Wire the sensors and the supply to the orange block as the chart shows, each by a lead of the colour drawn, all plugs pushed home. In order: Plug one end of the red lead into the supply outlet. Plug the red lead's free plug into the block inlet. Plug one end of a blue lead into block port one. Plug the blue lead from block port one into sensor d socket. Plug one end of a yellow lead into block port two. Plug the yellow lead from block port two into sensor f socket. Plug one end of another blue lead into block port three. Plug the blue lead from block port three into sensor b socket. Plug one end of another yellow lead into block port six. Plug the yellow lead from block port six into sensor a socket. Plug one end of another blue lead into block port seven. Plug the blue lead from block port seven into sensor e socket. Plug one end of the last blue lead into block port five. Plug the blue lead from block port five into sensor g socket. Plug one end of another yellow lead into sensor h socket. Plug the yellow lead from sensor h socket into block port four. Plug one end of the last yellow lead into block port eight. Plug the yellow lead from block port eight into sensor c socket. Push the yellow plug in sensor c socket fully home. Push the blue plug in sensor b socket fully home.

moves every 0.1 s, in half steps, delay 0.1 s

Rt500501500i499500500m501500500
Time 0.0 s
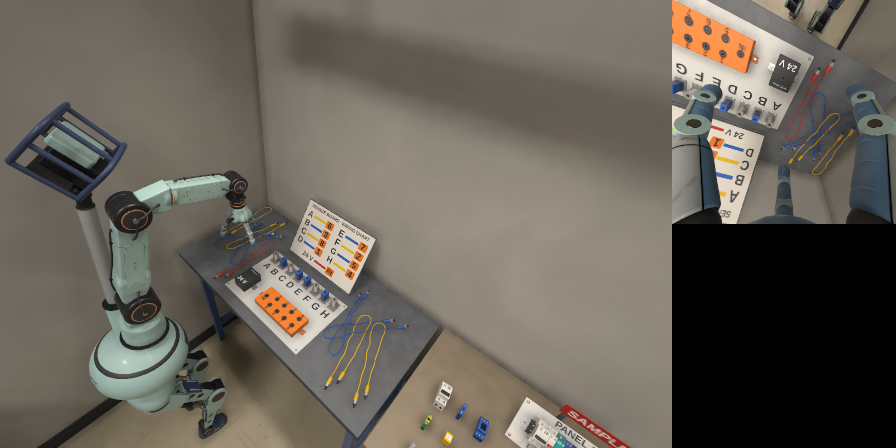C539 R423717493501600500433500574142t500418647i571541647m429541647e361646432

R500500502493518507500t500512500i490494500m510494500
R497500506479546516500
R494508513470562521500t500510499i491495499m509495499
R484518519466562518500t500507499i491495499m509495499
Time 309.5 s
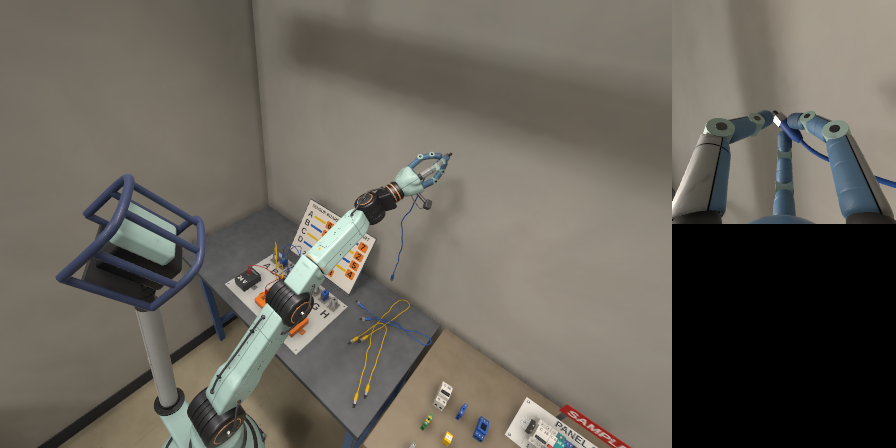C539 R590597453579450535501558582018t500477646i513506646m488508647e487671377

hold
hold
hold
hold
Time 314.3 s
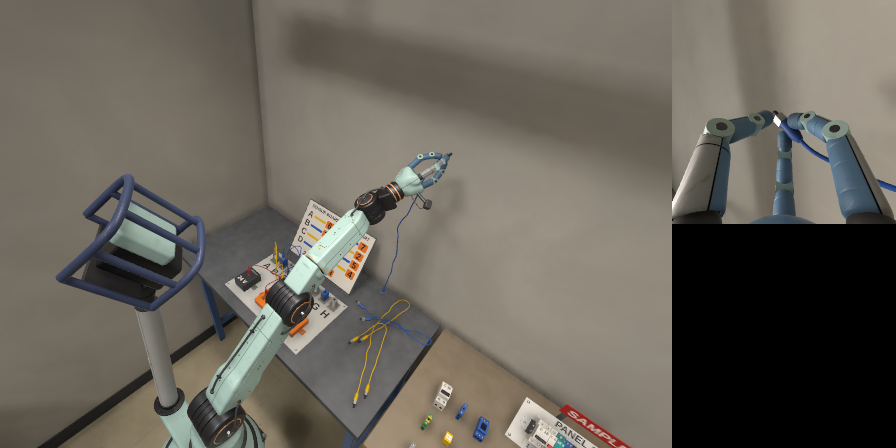C539 R590597453579450535501558582018t500477646i513506646m488508647e487671377

hold
hold
hold
hold
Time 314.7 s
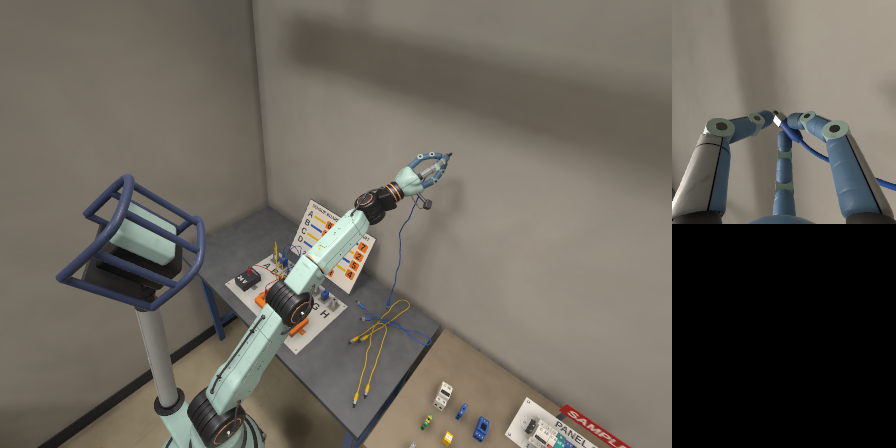C539 R590597453579450535501558582018t500477646i513506646m488508647e487671377

hold
hold
hold
hold
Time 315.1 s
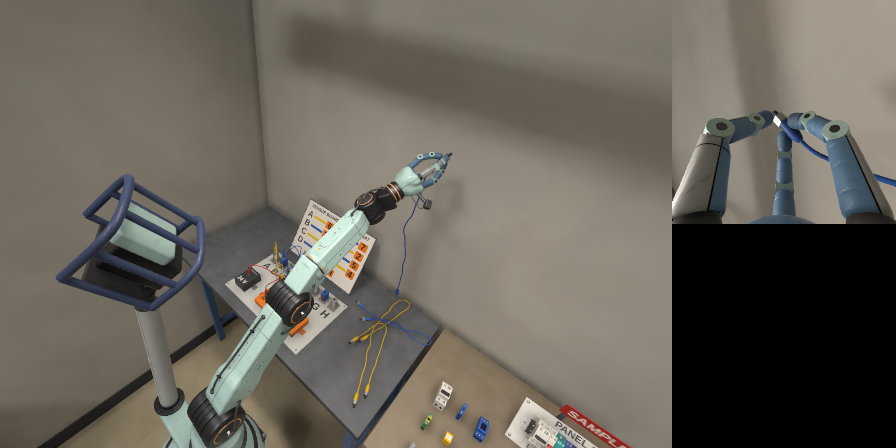C539 R590597453579450535501558582018t500477646i513506646m488508647e487671377

hold
hold
hold
hold
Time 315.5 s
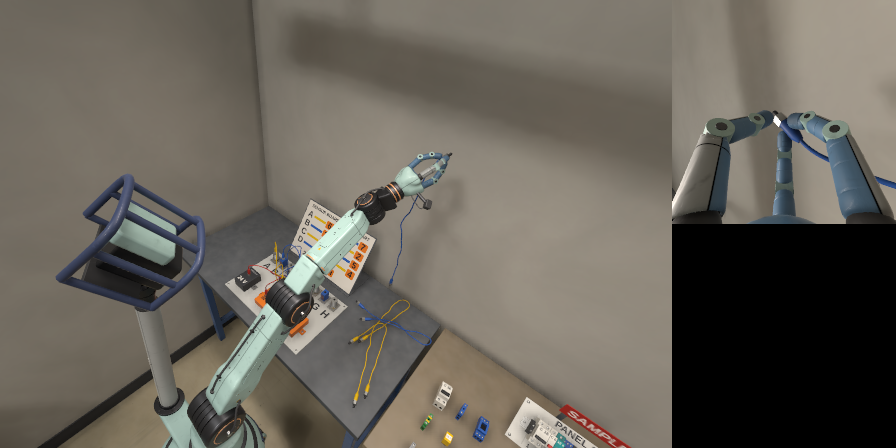C539 R590597453579450535501558582018t500477646i513506646m488508647e487671377

hold
hold
hold
hold
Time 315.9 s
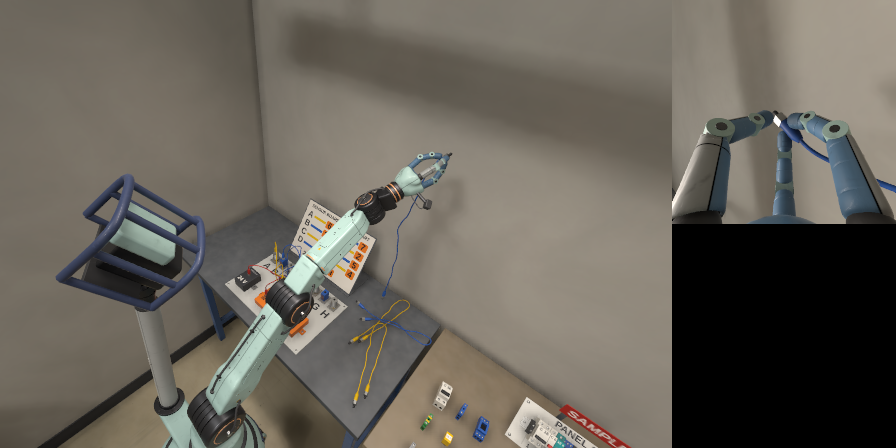C539 R590597453579450535501558582018t500477646i513506646m488508647e487671377

hold
hold
hold
hold
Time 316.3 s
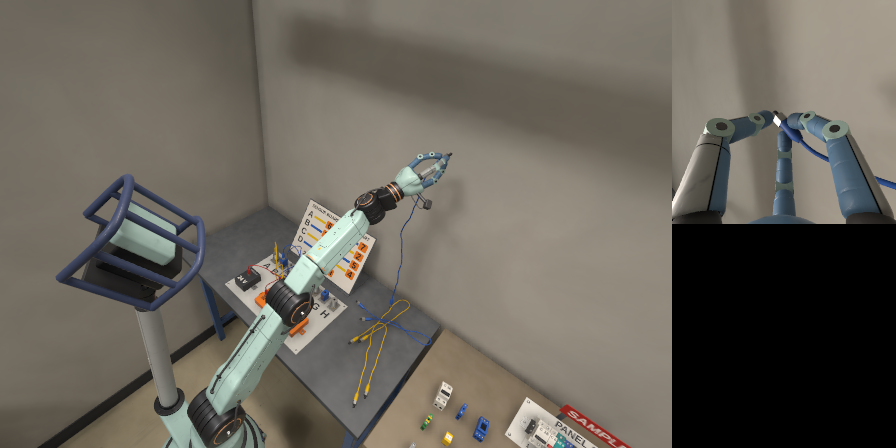C539 R590597453579450535501558582018t500477646i513506646m488508647e487671377

hold
hold
hold
hold
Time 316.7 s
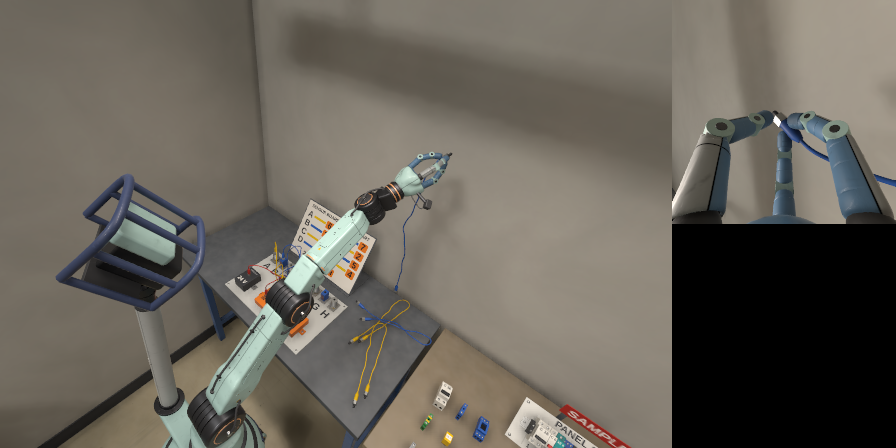C539 R590597453579450535501558582018t500477646i513506646m488508647e487671377

hold
hold
hold
hold
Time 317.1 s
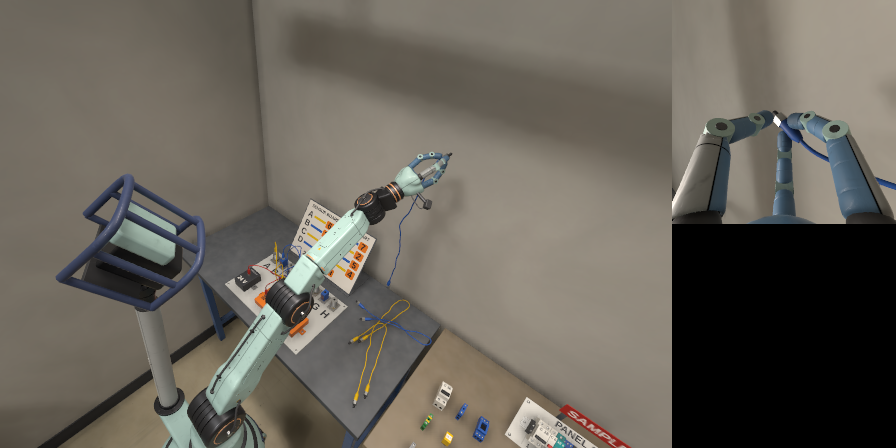C539 R590597453579450535501558582018t500477646i513506646m488508647e487671377

hold
hold
hold
hold
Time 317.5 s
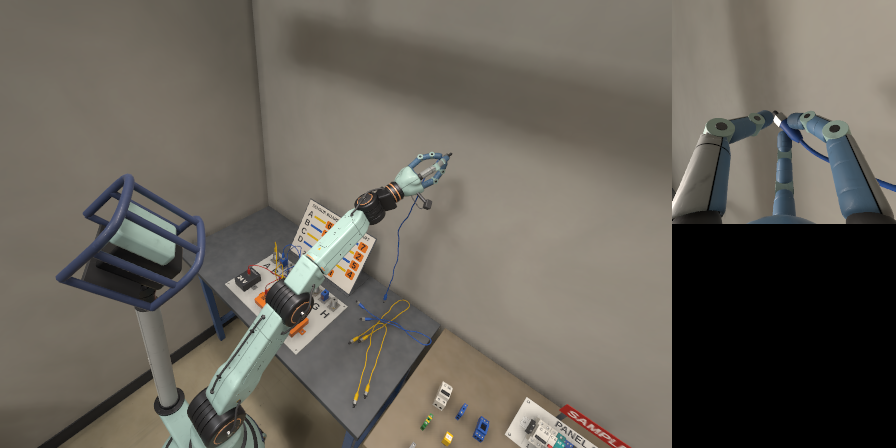C539 R590597453579450535501558582018t500477646i513506646m488508647e487671377

hold
hold
hold
hold
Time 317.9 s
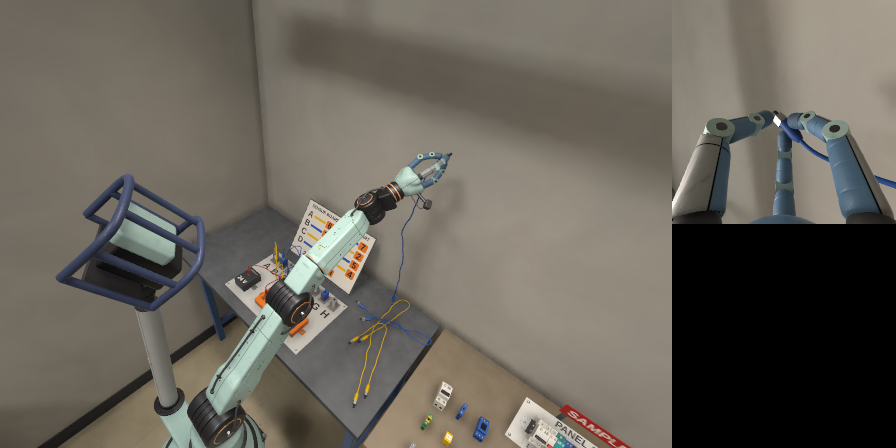C539 R590597453579450535501558582018t500477646i513506646m488508647e487671377

hold
hold
hold
hold
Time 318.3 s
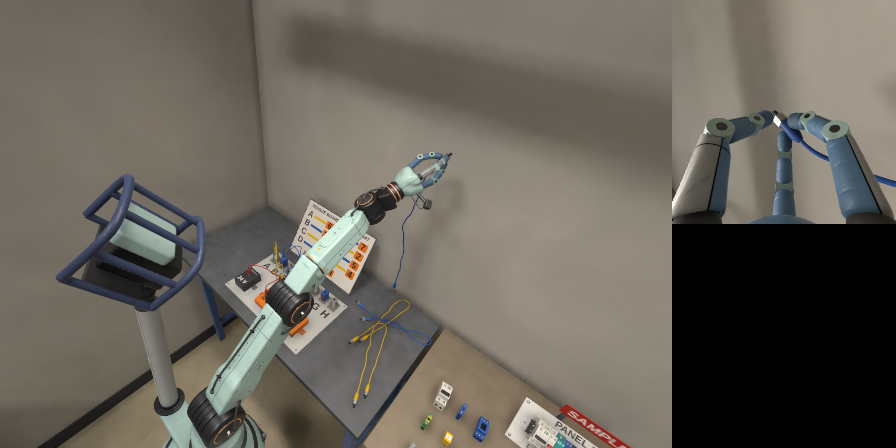C539 R590597453579450535501558582018t500477646i513506646m488508647e487671377

hold
hold
hold
hold
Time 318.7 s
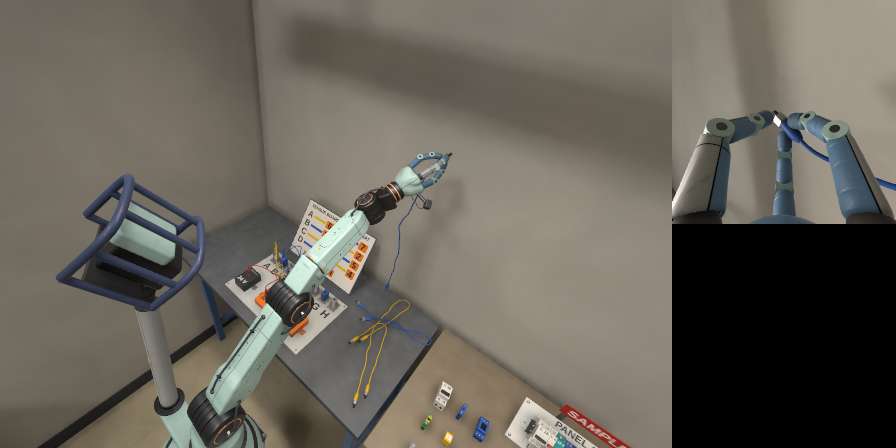C539 R590597453579450535501558582018t500477646i513506646m488508647e487671377

hold
hold
hold
hold
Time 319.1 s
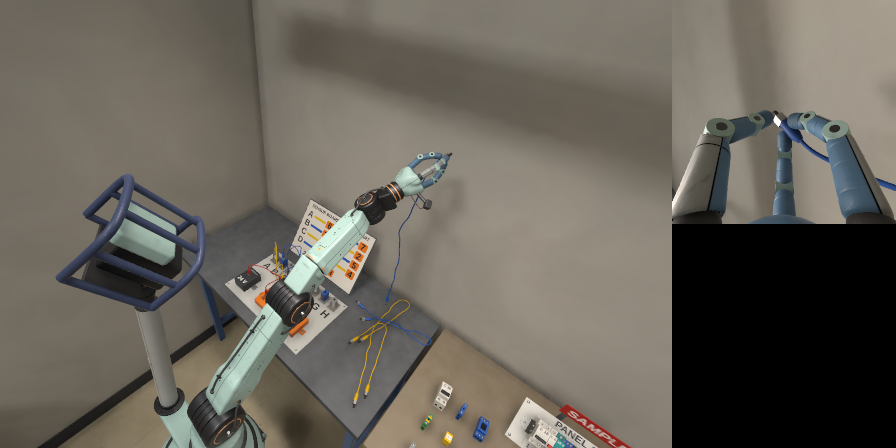C539 R590597453579450535501558582018t500477646i513506646m488508647e487671377

hold
hold
hold
hold
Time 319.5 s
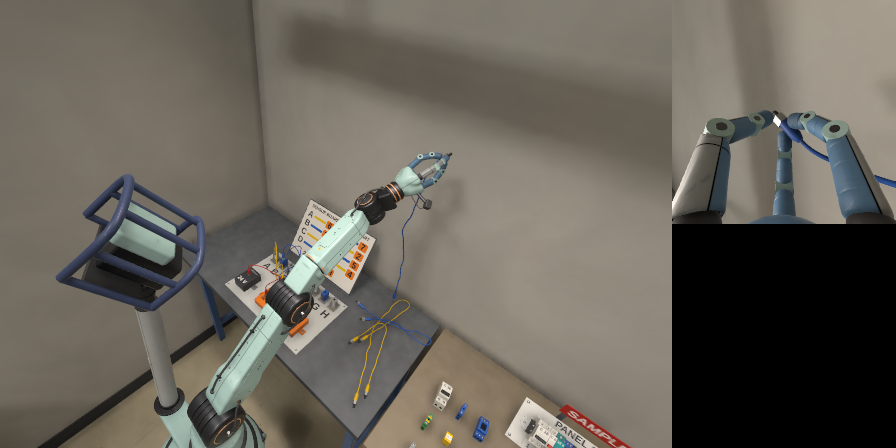C539 R590597453579450535501558582018t500477646i513506646m488508647e487671377

hold
hold
hold
hold
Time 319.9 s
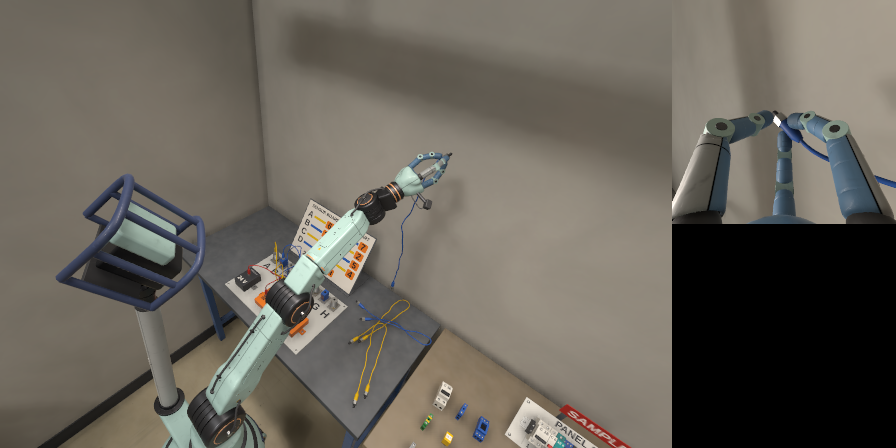C539 R590597453579450535501558582018t500477646i513506646m488508647e487671377

hold
hold
hold
hold
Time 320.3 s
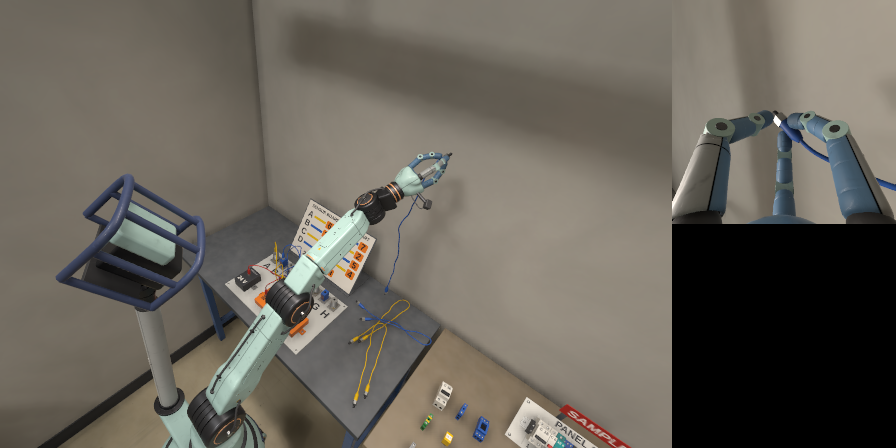C539 R590597453579450535501558582018t500477646i513506646m488508647e487671377

hold
hold
hold
hold
